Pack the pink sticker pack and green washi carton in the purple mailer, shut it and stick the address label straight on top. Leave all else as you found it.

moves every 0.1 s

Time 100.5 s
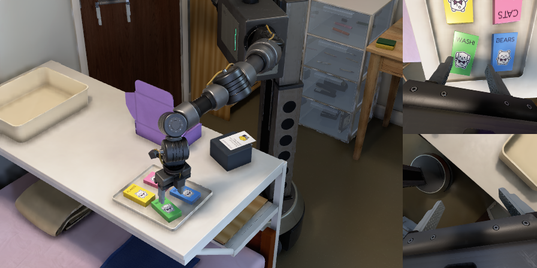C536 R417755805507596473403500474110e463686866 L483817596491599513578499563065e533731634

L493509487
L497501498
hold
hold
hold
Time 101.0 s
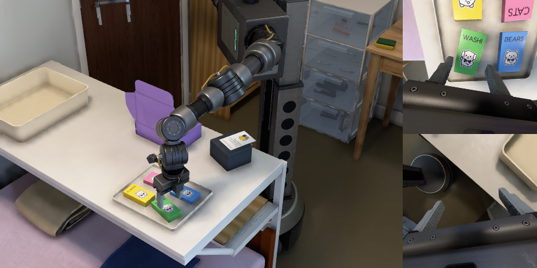C536 R418755805507596473403500474110e463686866 L482818595490599512577500563065e528734635

hold
L498500501
hold
hold
hold
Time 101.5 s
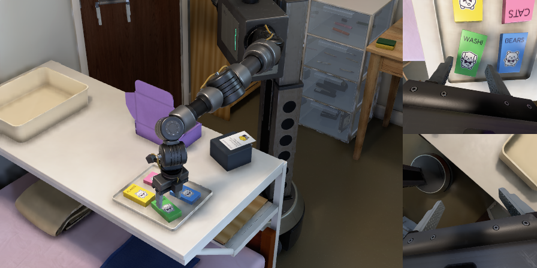C536 R418755805507596473403500474110e463686866 L481818595490599512577500563065e528734636

L498509500
L497517501500501500500
L497520501
L498518501
L499516501
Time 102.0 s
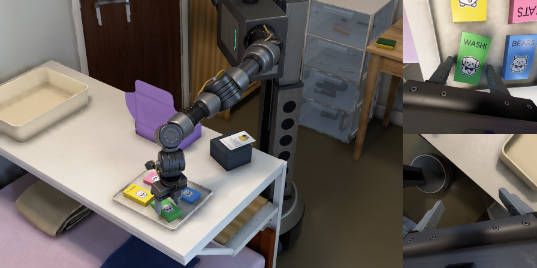C536 R417755805507596473403500474110e463686866 L480825595490599512578500563065e526739636

L499514501500500500497
L500510501
L499505500
L500502500499500500497
hold
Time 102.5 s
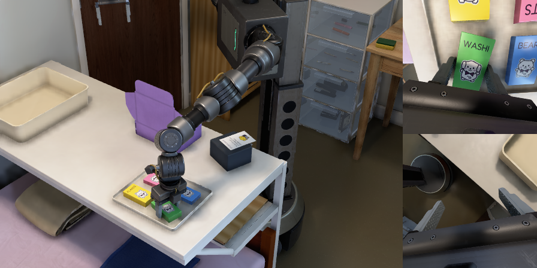C536 R417755805507596473403500474110e463686866 L480830595490599512578500563059e525742636

L500499500500500500497
hold
L500500500500500500497
hold
L500500501500500500497
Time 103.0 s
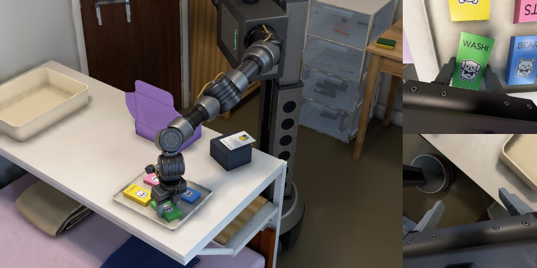C536 R417755805507596473403500474110e463686866 L480830595490599512578500563054e525742636

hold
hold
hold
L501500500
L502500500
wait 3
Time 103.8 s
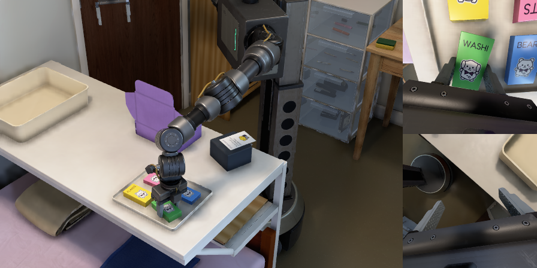C536 R418755805507596473403500474110e463686866 L480830595490599512578500563053e526741636

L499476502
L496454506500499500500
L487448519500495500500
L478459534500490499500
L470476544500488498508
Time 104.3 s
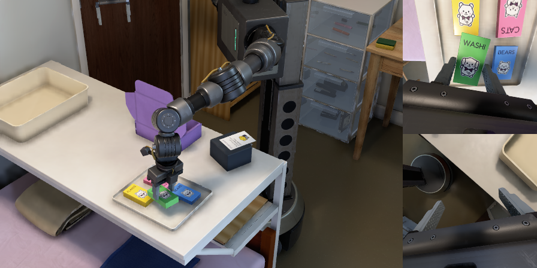C536 R418755805507596473403500474110e463686866 L477814600490599511575500566054e529729636

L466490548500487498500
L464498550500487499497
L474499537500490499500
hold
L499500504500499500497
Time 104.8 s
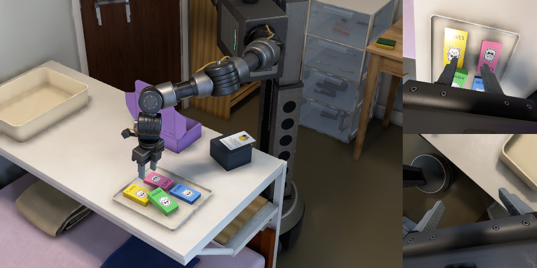C536 R417755806507596473403500474110e463686866 L463810621491599509560499580048e525727638

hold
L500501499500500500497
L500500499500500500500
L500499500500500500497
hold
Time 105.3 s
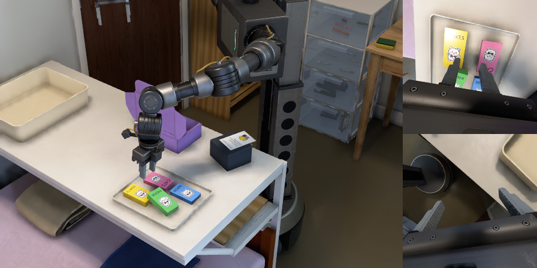C536 R417755805507596473403500474110e463686866 L463810621491599509560499580039e525727638

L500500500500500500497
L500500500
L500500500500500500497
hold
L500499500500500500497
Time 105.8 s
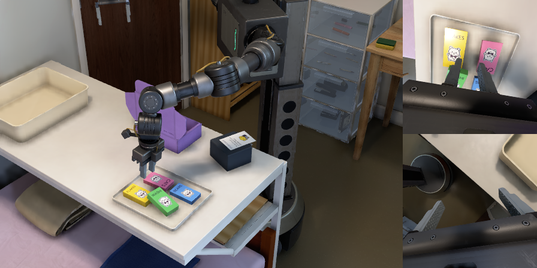C536 R417755805507596473403500474110e463686866 L463810621491599509560499580033e525727638

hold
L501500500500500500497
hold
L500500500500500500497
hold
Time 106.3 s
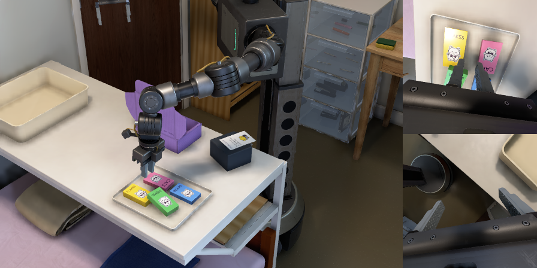C536 R417755805507596473403500474110e463686866 L463810621491599509560499580024e525727638

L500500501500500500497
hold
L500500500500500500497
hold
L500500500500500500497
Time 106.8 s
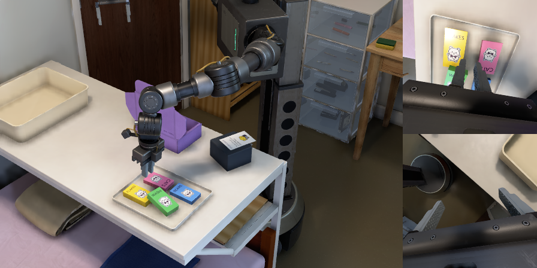C536 R418755805507596473403500474110e463686866 L463810621491599509560499580018e525727638

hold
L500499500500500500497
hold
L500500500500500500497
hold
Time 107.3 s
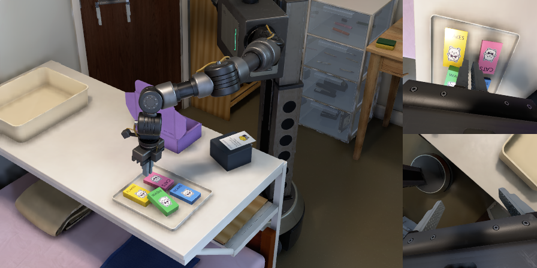C536 R418755805507596473403500474110e463686866 L463810621491599509560499580007e525727638

L501500500500500500497
hold
L505500494502501503540
L515503482507503508540
L525506470511505513540
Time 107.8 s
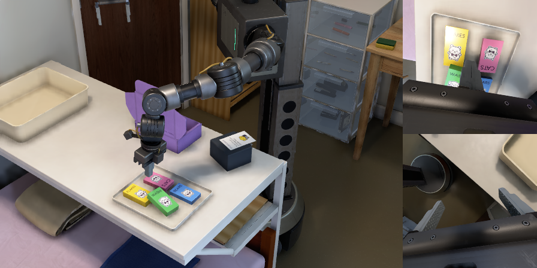C536 R417755806507596473403500474110e463686866 L465810619487598512562499579001e529728636

L530507464513506515540
L529510464513506516540
L525514468512506516538
L519515476510505513500
L510509487
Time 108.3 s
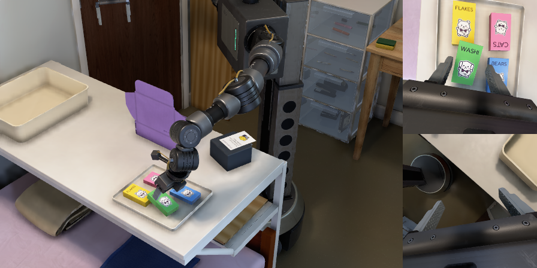C536 R418755805507596473403500474110e463686866 L478816602465587535570499572068e540738630

L503503496502501503500
hold
hold
hold
hold
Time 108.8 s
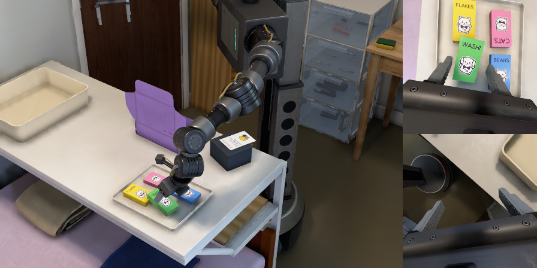C536 R418755805507596473403500474110e463686866 L479817601463586536570500571068e540739630

L497510500
L494520501499500500500
L493524503
L494520504499500500497
L497513503
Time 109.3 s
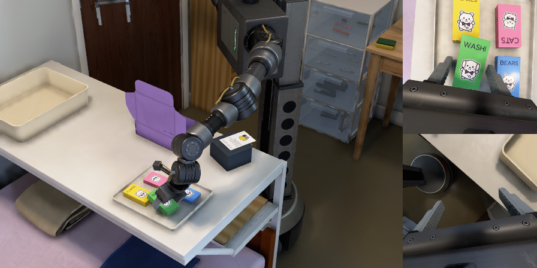C536 R417755805507596473403500474110e463686866 L476825602464586536570500571068e538744631

L499506502500500500500
L500501501500500500497
L500500500
L500500500500500500497
hold
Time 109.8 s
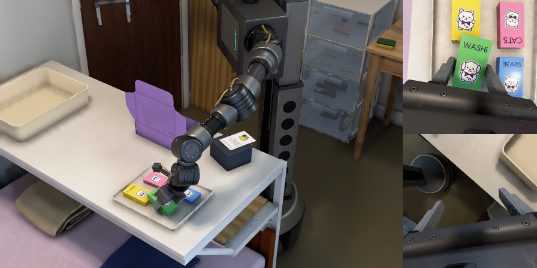C536 R417755805507596473403500474110e463686866 L476827603464586536570500571059e538745631

L500500500500500500497
hold
L500500500500500500497
hold
L500500500500500500497
hold
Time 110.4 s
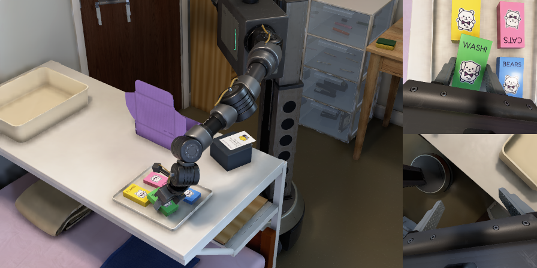C536 R418755805507596473403500474110e463686866 L476827602464586536570500571053e538745631

L500496501
L499476502
L496456506500499499500
L488449517500495498500
L480457530500492496500
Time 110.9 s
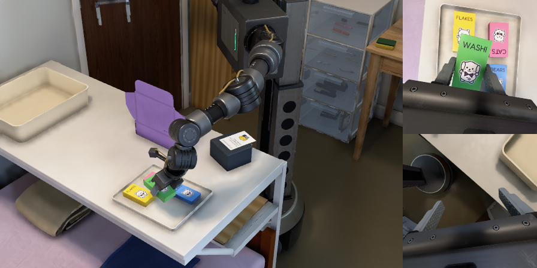C536 R418755805507596473403500474110e463686866 L474814605464586535568499573053e541737630

L472471541500490495500
L467484546500489494500
L465492548500488494500
L465493549500488495500
L465493549500488495500
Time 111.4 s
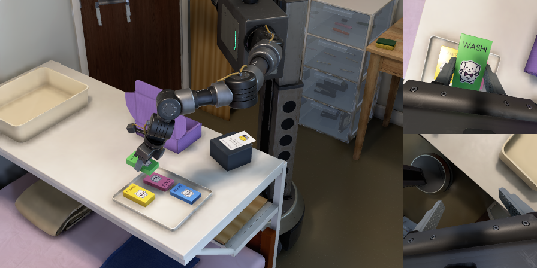C536 R417755805507596473403500474110e463686866 L457804630466590527551494586053e540732630

L465492549500488496500
L465493549500488496500
L466493549500488496500
L465493549500488496500
L465492549500487496500e460492524
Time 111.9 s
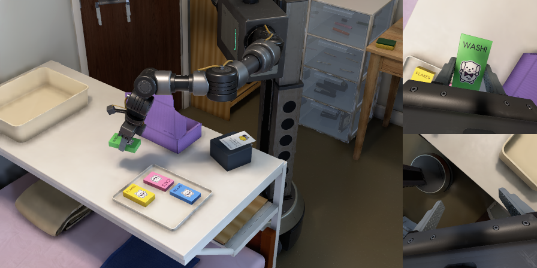C536 R417755805507596473403500474110e463686866 L439801654468593519532491594053e525731638

L465492549500487497500e458492528
L466492549499488497500e459491531
L466493548499488497500
L465493548499487497500
L465493549499487497500
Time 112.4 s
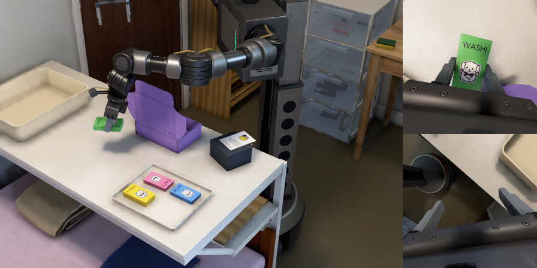C536 R418755805507596473403500474110e463686866 L422797678470595512510491599053e504727654

L465492549499488498500
L466492549499488498500e461491556
L467493548499487498500e464487563
L467492549499487498500
L470492550498487499500
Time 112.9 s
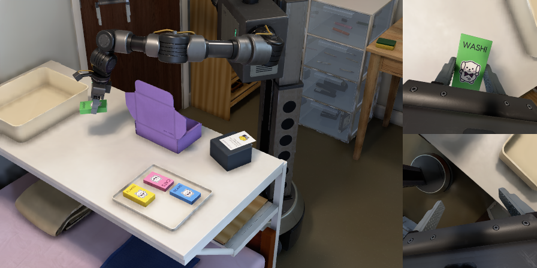C536 R417755805507596473403500474110e463686866 L405794703473596504487492599053e485723683

L482493554498488499500
L498495555498487499500e490493545
L518496551499487499500e499483520
L532497546499487500500e504477505
L541499543499488499500e507475503
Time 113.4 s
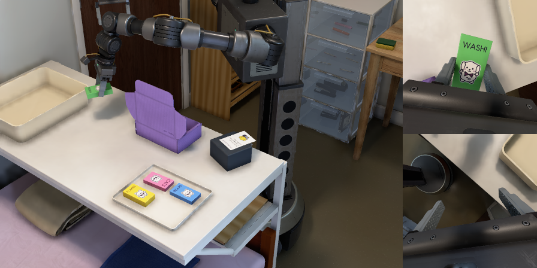C536 R417755805507596473403500474110e463686866 L411792729474597495466496594053e481717703

L544500543499487499500e506474511
L545501542499487499500e506475516
L547501538498487499500e505479517
L552502526499487500500e507479509
L556504509499487500500e509480498
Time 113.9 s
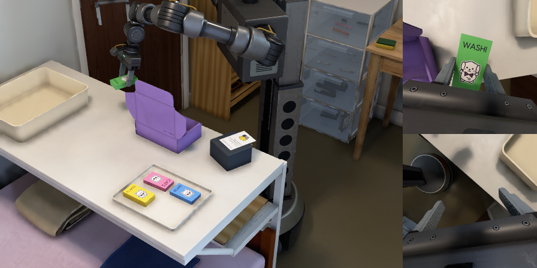C536 R417755806507596473403500474110e463686866 L431793746476596488448498585053e484706709

L556506487499487500500e512479486
L554507472499487499500e513481478
L552507463498487500500e513486472
L551507461498487500500e511493470
L550508461498487500500e511496470
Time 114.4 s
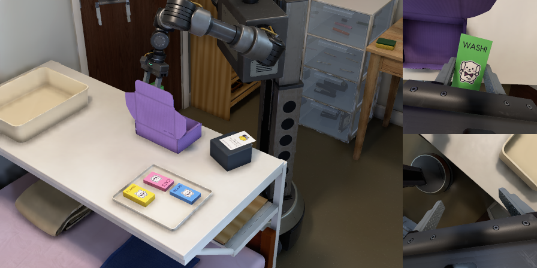C536 R417755805507596473403500474110e463686866 L460796731479596479429499570053e490698698

L549507462498487500500e511497473
L550508461498490500500e511499472
L546507464499493500500e512497473
L530505476e508499482
L513502490
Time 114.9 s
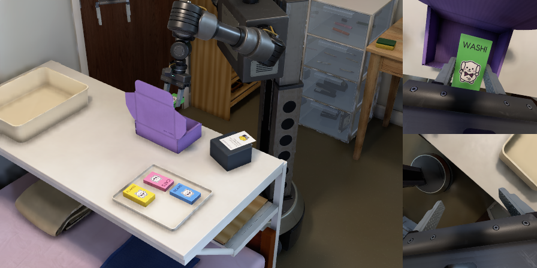C536 R418755805507596473403500474110e463686866 L479799716481595476421500561053e495697686

hold
hold
hold
hold
L487511499
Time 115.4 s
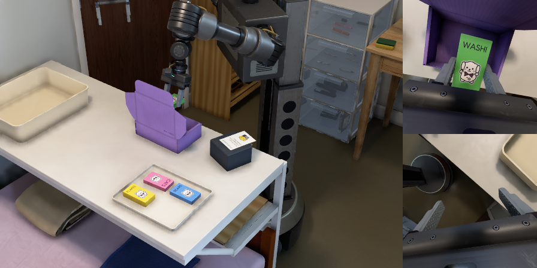C536 R418755805507596473403500474110e463686866 L480800716481595475421500561053e495697685

L474524499
L471535498
L477540497
L486544496
L493545495
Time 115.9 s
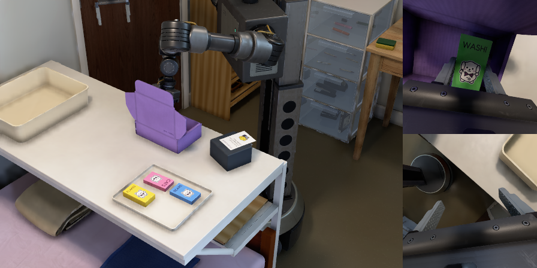C536 R417755805507596473403500474110e463686866 L469819715482595475421501561053e487713685

L497539497e490532501
L499530498500501501514e493523503
L500518500
L500508500
hold
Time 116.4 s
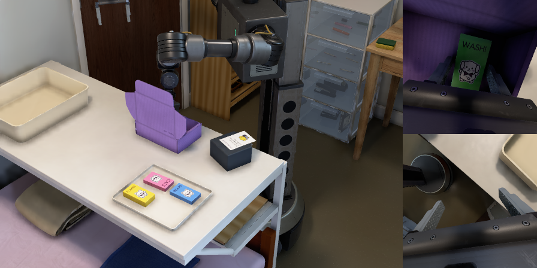C536 R417755805507596473403500474110e463686866 L468830714481595475421500561067e484724686

hold
hold
hold
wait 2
L504477505
L506455511
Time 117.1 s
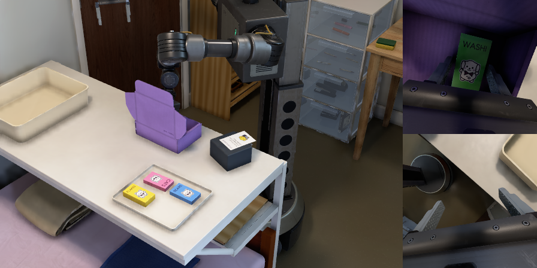C536 R417755805507596473403500474110e463686866 L469827714481595476421500561067e485722686

L501444519500503500500
L492448525500507498500
L478457531501510498500e507466520
L467468535501511498500
L459476538501512498500
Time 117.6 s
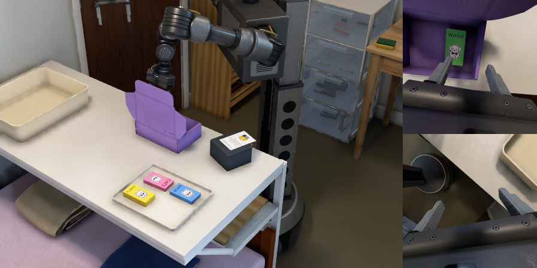C536 R418755805507596473403500474110e463686866 L462804727480596479429501570067e488703694

L456479539501513498500
L456481539501512498500
L455482536501512499500
L451483525502512499500
L447485510502513499500e497501522
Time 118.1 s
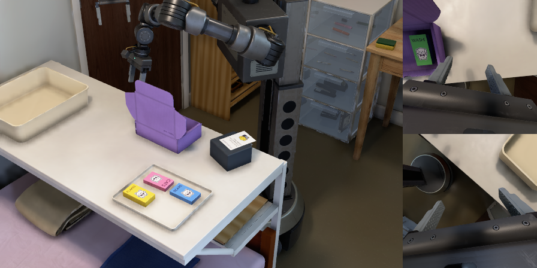C536 R418755806507596473403500474110e463686866 L440794745480597484445502584067e485702710

L448491488501513500500
L451495471501512500500
L455499459501512500500
L457500455501512500500
L458500455500512500500
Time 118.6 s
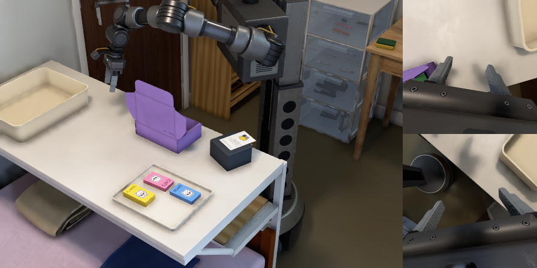C536 R417755805507596473403500474110e463686866 L416791733479597491465501594067e484706710

L461501455500512500500e492525494
L472504451501513501500e492525483
L487508446501512501500e499519466
L508511445500512501500e509505448
L526513449500512501500
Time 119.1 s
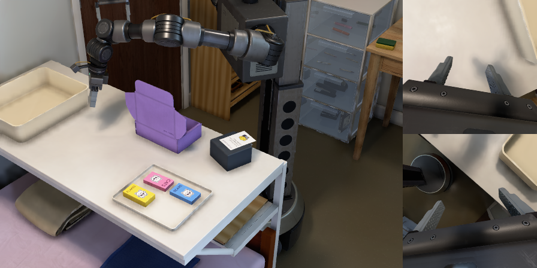C536 R417755806507596473403500474110e463686866 L405794708477597497485500599067e482715699

L537513454501513501500
L540513457501513501500
L541514458501512500500
L540514458500512500500
L539514458500512500500e536508449
